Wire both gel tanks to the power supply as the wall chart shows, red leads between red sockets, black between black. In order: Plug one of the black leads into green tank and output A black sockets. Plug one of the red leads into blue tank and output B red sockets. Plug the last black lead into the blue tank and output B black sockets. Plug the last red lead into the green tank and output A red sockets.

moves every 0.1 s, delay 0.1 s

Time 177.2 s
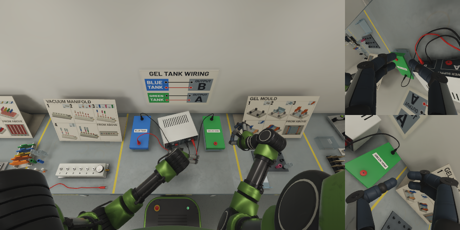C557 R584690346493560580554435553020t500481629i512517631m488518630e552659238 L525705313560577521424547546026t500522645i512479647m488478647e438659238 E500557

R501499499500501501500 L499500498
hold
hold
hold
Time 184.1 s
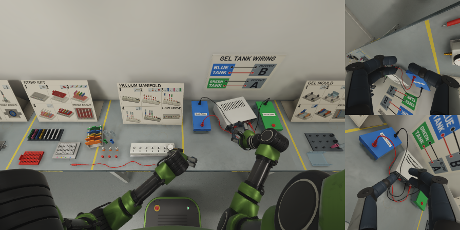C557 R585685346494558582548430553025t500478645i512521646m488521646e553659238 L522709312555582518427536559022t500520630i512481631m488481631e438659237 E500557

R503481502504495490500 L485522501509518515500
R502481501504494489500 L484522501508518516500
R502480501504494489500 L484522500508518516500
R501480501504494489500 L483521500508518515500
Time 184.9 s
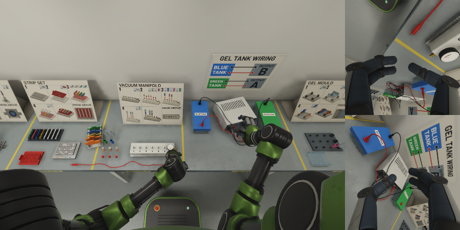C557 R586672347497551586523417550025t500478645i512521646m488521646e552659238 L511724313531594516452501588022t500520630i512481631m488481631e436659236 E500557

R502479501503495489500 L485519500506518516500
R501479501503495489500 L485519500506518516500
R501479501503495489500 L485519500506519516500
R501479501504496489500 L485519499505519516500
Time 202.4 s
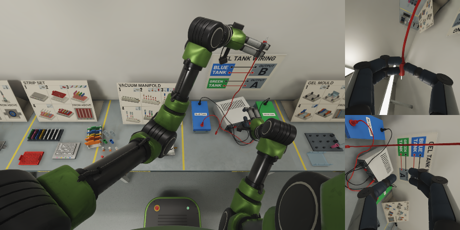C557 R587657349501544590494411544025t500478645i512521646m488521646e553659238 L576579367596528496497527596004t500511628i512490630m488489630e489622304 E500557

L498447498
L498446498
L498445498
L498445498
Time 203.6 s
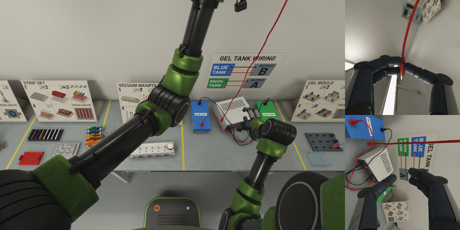C557 R587657348501544590494411544025t500478645i512521646m488521646e553659238 L575541366596528496497527596004t500511628i512490630m488489630e497595316 E500557

L491498492
L490499490
L487499488
L486499487
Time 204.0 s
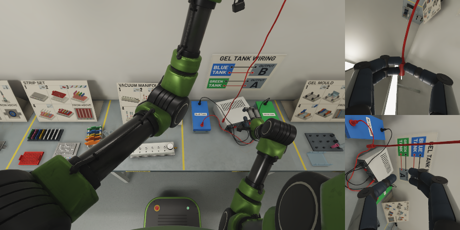C557 R587657348501544590494411544025t500478645i512521646m488521646e553659238 L573540363596527496496527596004t500511628i512490630m488489630e496596316 E500557

L484499486
L484499485
L483499484
L482499483
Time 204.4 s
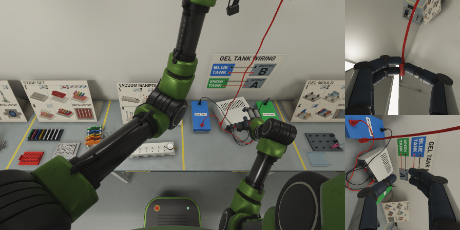C557 R587657348501544590494411544025t500478645i512521646m488521646e553659238 L568540359596527496496527596004t500511628i512490630m488489630e495599315 E500557

L482500483
L483499484
L487499488
hold
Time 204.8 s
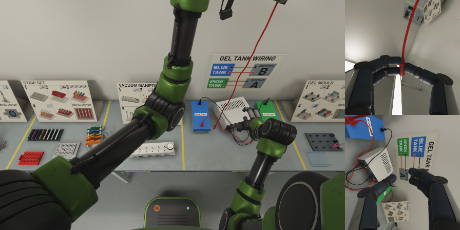C557 R587657348501544590494411544025t500478645i512521646m488521646e553659238 L563540355596527496496527596004t500511628i512490630m488489630e494601315 E500557

hold
hold
hold
hold
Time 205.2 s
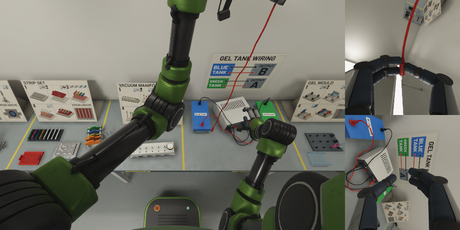C557 R587657349501544590494411544025t500478645i512521646m488521646e553659238 L562541354596528496496527596004t500511628i512490630m488489630e493601315 E500557

L494499494
L489499490
L486499487
L486499487
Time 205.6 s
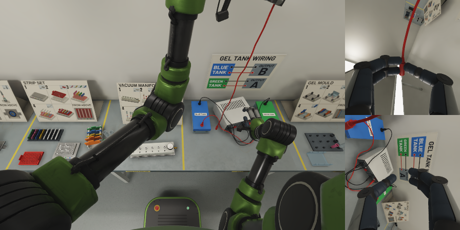C557 R587657348501544590494411544025t500478645i512521646m488521646e553659238 L560540352596527496496527596004t500511628i512490630m488489630e493602315 E500557

L488499488
L490499490
L492499491
L493499493
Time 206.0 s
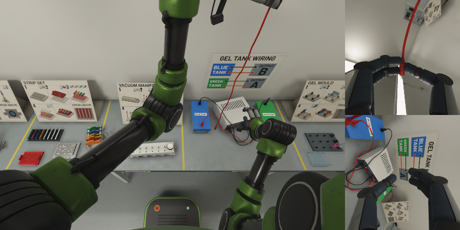C557 R587657349501544590494411544025t500478645i512521646m488521646e553659238 L557541349596528496496527596004t500511628i512490630m488489630e492603315 E500557

L494499495
L495499496
L496500497
L497503497
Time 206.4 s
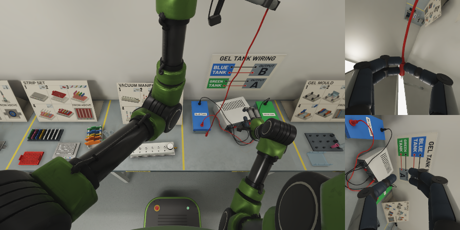C557 R587657349501544590494411544025t500478645i512521646m488521646e553659238 L556541348596528496497527596004t500511628i512490630m488489630e492604316 E500557

L498512498
L498522498
R498501498500499501500 L499532499
R497504498 L498538498
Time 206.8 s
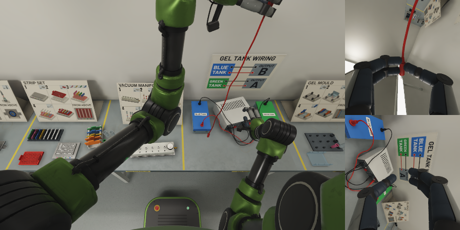C557 R587657349501544590494411544025t500478645i512521646m488521646e553659238 L556546348596528496497527596004t500511628i512490630m488489630e490609313 E500557

R493513495498499504500 L498542498
R489522493496498507500 L498543498
R485532491495498511500 L498543498
R483538490494497513500 L499543498
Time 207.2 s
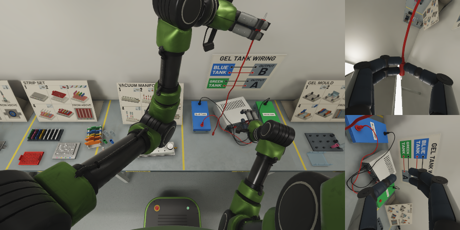C557 R584664347496547588499412547025t500478645i512521646m488521646e552659236 L556560348596528496497527596004t500511628i512490630m488489630e486621307 E500557

R481541489494497514500 L499544498
R481542488494498514500 L499544499
R480542487494498515500 L498544499
R480542487494499515500 L498543499
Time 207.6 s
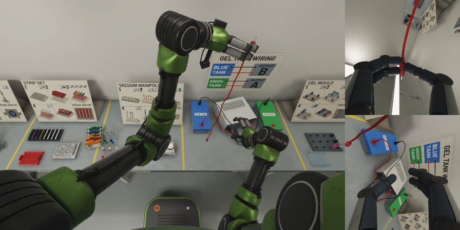C557 R578678344486552584512416553025t500478645i512521646m488521646e550659232 L556575348596528496497527596004t500511628i512490630m488489630e481631300 E500557

R480542487494500515500 L496542498
R481542487494500515500 L495539498
R481542486493501515500 L489530499
R481542486493501516500 L484521500
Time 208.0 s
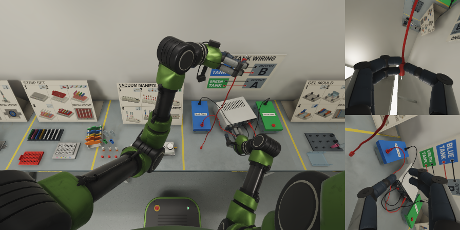C557 R572692340477554581525423559025t500478645i512521646m488521646e548658230 L555588348596528496497527596004t500511628i512490630m488489630e476639293 E500557

R480541486494502516500 L478512500
R480541486494503515500 L476508500
R480541486494503515500 L474505500
R481541485493504515500 L473504500
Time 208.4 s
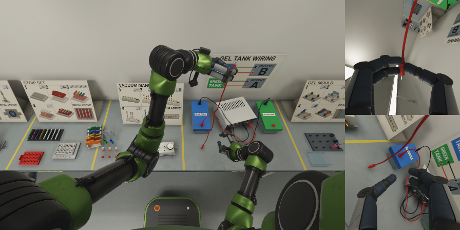C557 R566706335469555578540433563025t500478645i512521646m488521646e547658228 L548592349596527496496527596004t500511628i512490630m488489630e471642291 E500557

R481540485493504515500 L473504500
R481540485493505515500 L474505500
R481539485494505514500 L478504500
R482537486494505513500 L482503500
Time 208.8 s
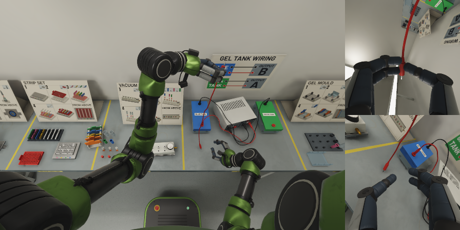C557 R560719331464555575554446565025t500478645i512521646m488521646e546658228 L540593349596527496496527596004t500511628i512490630m488489630e467644290 E500557

R485531487494505511500
R489523490495504508500 L494501499
R493513493497502505500
hold
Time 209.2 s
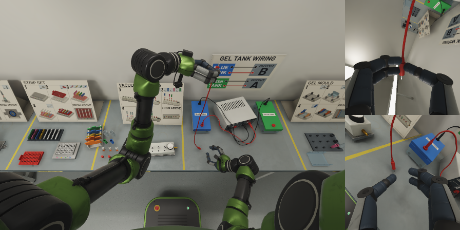C557 R556728328461555574562456565025t500478645i512521646m488521646e547658229 L537594349596527496497527596004t500511628i512490630m488489630e465645290 E500557

hold
R499500499
hold
hold
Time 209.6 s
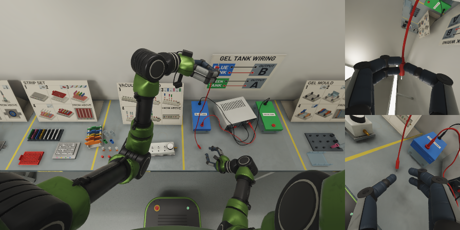C557 R555728327461555574562457565025t500478645i512521646m488521646e547658229 L537594349596528496497527596004t500511628i512490630m488489630e465645290 E500557

hold
hold
hold
hold
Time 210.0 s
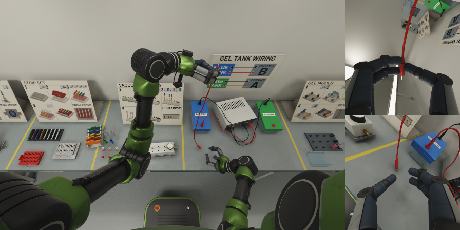C557 R555728327461555574562457565025t500478645i512521646m488521646e547658229 L537594349596528496497527596004t500511628i512490630m488489630e465645290 E500557

L499499499
hold
hold
hold
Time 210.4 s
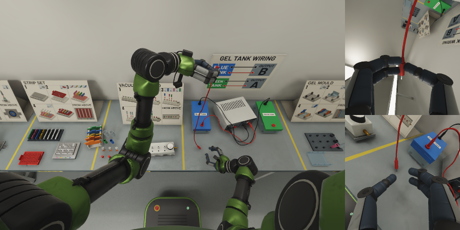C557 R555728327461555574562457565025t500478645i512521646m488521646e547658229 L537594350596528496497527596004t500511628i512490630m488489630e465645290 E500557

hold
hold
hold
hold
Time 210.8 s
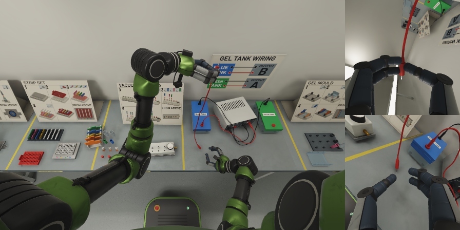C557 R555728327461555574562457565025t500478645i512521646m488521646e547658229 L537594350596528496497527596004t500511628i512490630m488489630e465645290 E500557

hold
R498500501498502501500
R495501503496503501500
R490502506491506502500
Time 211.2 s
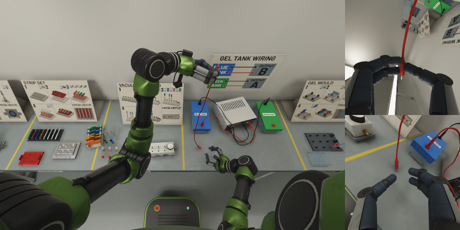C557 R555729328462556573563458565025t500478645i512521646m488521646e547658229 L537594350596528496497527596004t500511628i512490630m488489630e465645290 E500557

R486503509487509502500
R483504512485511502500
R482506514484511502500
R483510516487510502500
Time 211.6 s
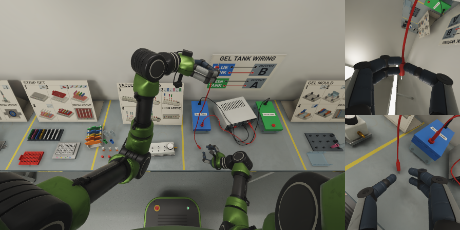C557 R550730331468566567571470564025t500478645i512521646m488521646e550658230 L537594350596528496497527596004t500511628i512490630m488489630e465645290 E500557

R484514518490508502500
R486519519
R488520520
R491519516
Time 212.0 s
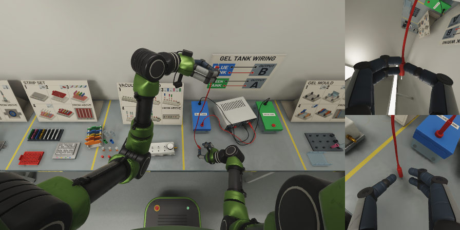C557 R546736338471572563576477561025t500478645i512521646m488521646e553659236 L537594350596528496497527596004t500511628i512490630m488489630e465645290 E500557

R494514512
R496508507500500500500
hold
hold
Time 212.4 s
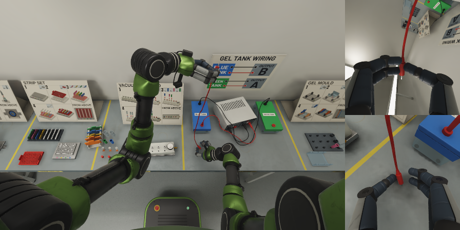C557 R544740341471572563576477561025t500478645i512521646m488521646e555659240 L537594349596528496497527596004t500511628i512490630m488489630e465645290 E500557

hold
R500499499
hold
R501499499
hold
